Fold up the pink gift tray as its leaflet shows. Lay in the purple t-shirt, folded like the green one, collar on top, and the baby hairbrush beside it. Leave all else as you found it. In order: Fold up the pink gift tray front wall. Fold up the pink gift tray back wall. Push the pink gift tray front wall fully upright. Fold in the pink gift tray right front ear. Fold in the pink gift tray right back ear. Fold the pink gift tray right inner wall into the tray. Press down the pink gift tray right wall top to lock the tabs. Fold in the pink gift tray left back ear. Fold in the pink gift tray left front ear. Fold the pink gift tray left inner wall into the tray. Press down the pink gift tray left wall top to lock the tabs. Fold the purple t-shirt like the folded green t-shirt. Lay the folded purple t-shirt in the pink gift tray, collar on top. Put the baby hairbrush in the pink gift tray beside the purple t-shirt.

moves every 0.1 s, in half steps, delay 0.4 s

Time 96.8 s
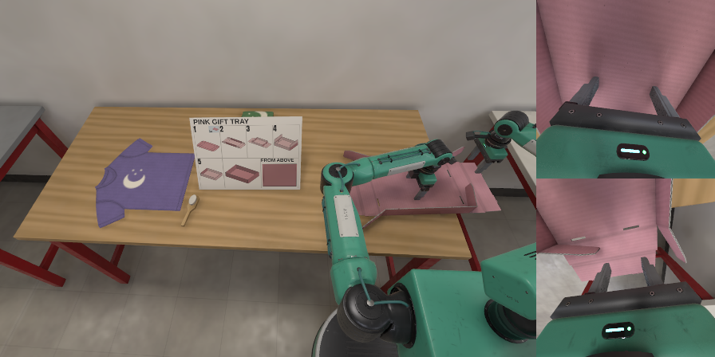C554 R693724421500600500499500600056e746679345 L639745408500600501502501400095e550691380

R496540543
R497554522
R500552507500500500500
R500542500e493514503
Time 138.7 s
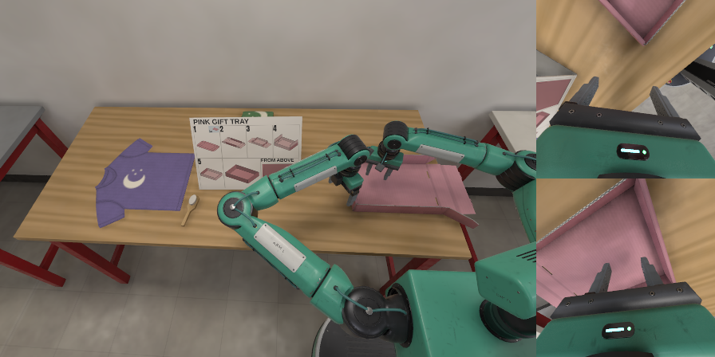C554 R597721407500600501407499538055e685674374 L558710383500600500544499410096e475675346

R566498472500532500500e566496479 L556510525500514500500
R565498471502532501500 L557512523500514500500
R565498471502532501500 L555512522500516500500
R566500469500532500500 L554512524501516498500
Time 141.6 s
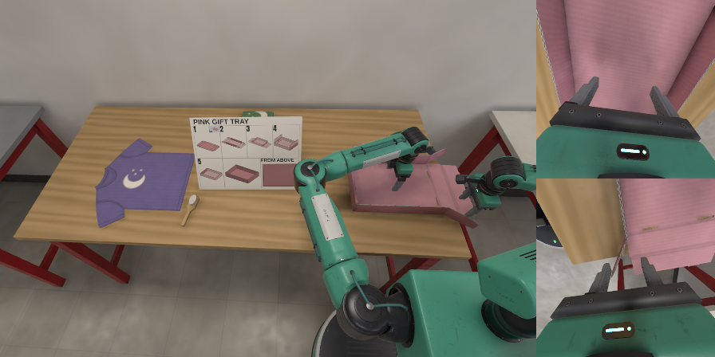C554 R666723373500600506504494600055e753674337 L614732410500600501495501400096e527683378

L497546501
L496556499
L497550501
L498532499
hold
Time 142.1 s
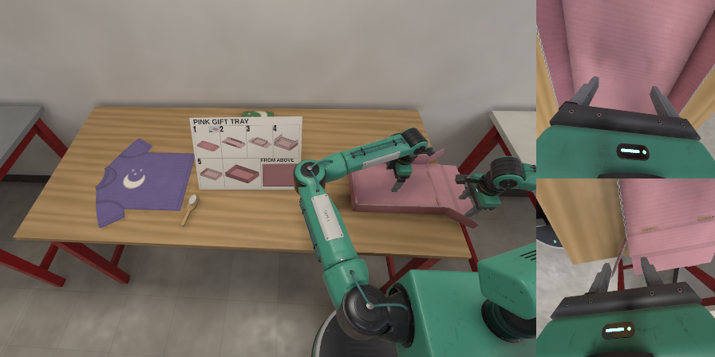C554 R666723373500600506504494600055e753674337 L614735410500600501495501400096e527684378

L499498497
hold
hold
L498506499
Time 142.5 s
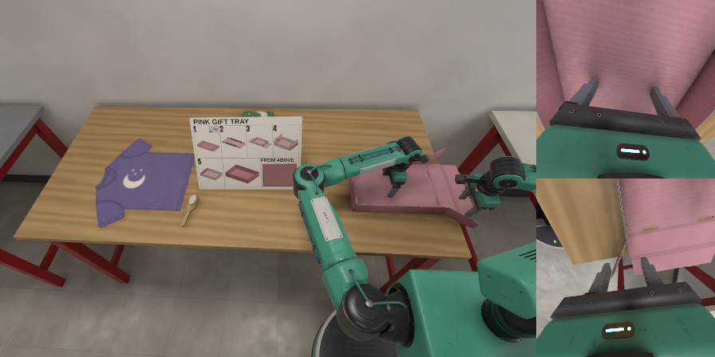C554 R666723373500600506504494600055e753674337 L614744411500600501495501400096e527690378

L499514497499500497500
L499516497
L499518497
L499522497
L499524497
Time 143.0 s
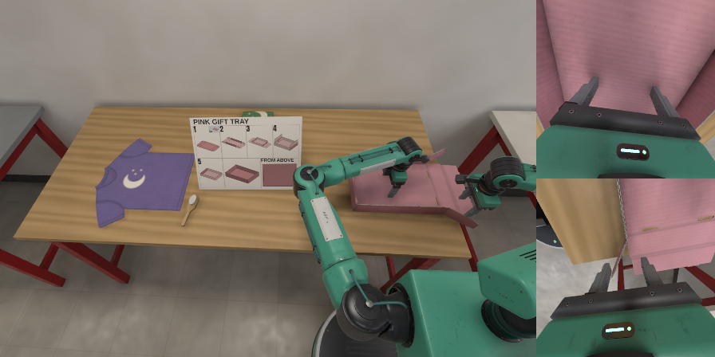C554 R666723373500600506504494600055e753674337 L614744411500600501495501400096e527690378

hold
L499526497
hold
hold
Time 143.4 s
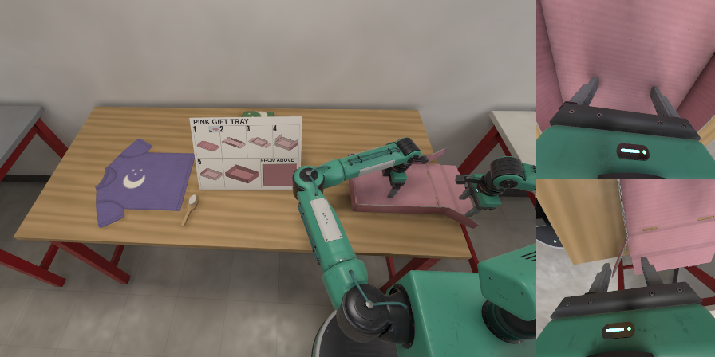C554 R666723373500600506504494600055e752674337 L614745411501600501495501400096e527691378

R500526500500502500500
R499552497
R499564497
R499558497
R498536499500502500500
R500512500
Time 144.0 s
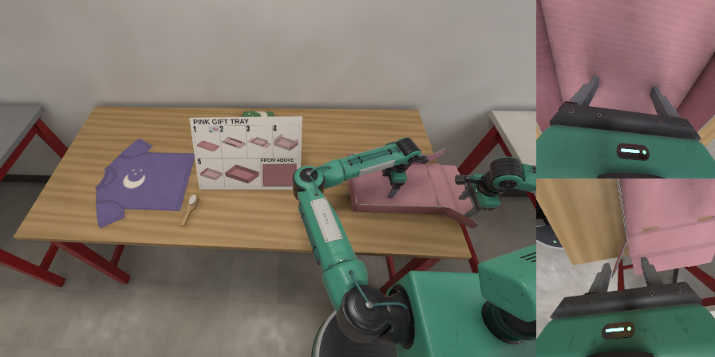C554 R666725373500600506505494600055e753675338 L614745411501600501495501400096e527691378

hold
hold
hold
hold
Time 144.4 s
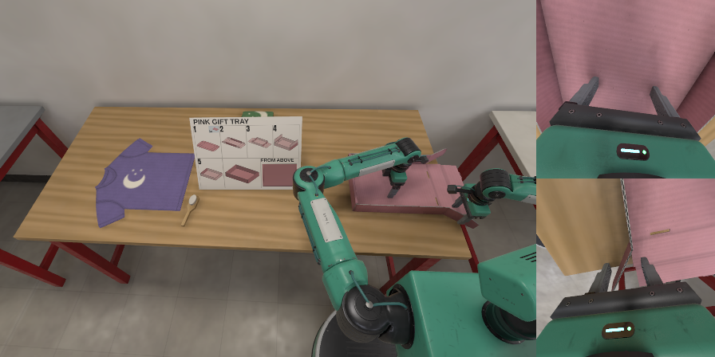C554 R666737372500600506505494600055e753681338 L614745411501600501495501400096e527691378

hold
R499500502
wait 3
R518506517
R533512534
R536510550e506502492
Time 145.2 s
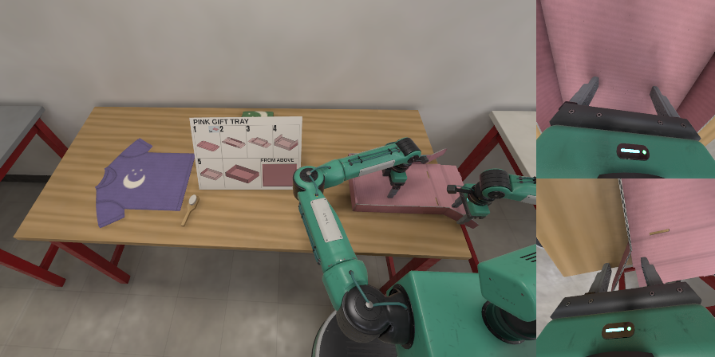C554 R666737373500600506506494600055e753681338 L614745411501600501495501400096e527691378

R526502558e499494502
R513498561
R499500559
R482498560
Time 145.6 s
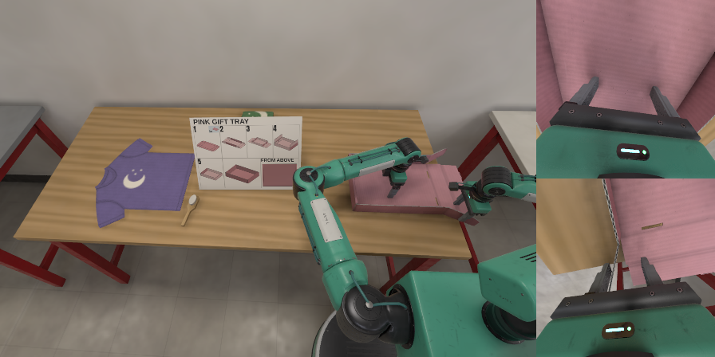C554 R670739377500600505506495600055e754682336 L614745411501600501495501400096e527691378

R467498557500500500500
R455500547
R445500536
R444500520
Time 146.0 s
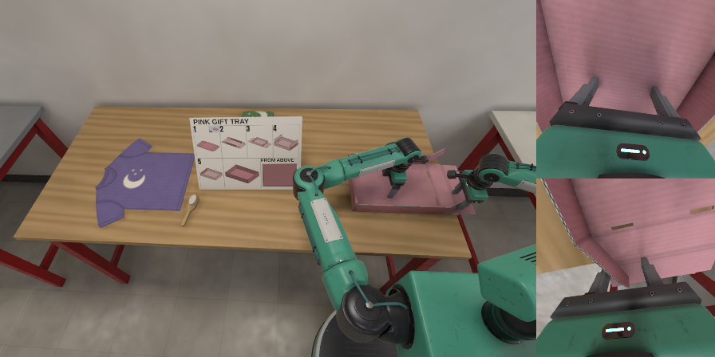C554 R672739390500600505506495600056e752681338 L614745411501600501495501400096e527691378

R447500508e461494534
R453500498
R458498491
R464500486
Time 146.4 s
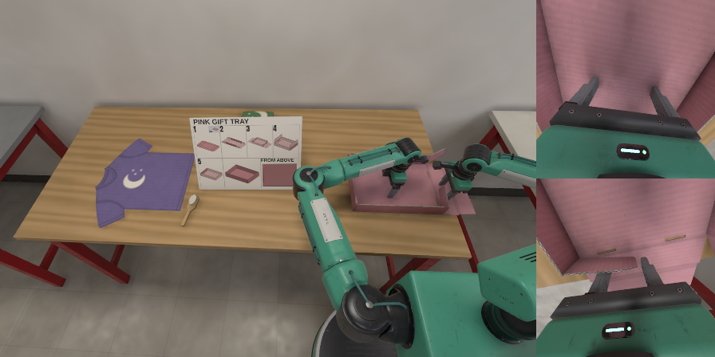C554 R662739399500600505506495600056e743682348 L614745411501600501495501400096e527691378

R469500485
R477500485
R484500487
R491500492
